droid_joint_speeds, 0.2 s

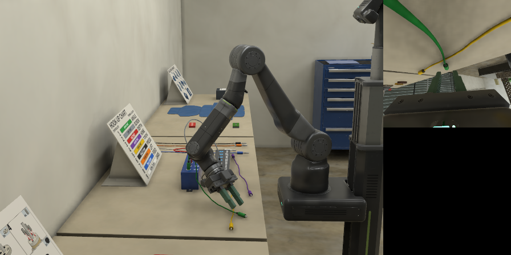R joints -23 46 94 47 73 38, 350 242 841, -56 52 -64, -68 -73 0, 28. Torso joints 406. Base. Camera 369 1689 1487, 9 -96 -25, -100 -8 -2

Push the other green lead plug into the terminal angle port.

[-0.21, 0.15, -0.03, -0.03, -0.08, -0.13, 0.74, 0.000, 0.000, 0.000, 0.00]
